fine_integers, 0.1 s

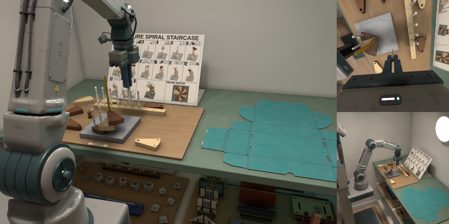R 553 4 168, 1 0 -100, 98 -22 1, 6. Camera -319 -362 511, 87 22 -44, 23 -97 -3
55254,360,16810,24521,19566,63,610

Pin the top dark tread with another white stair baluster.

50548,1713,18553,25628,18226,1,560
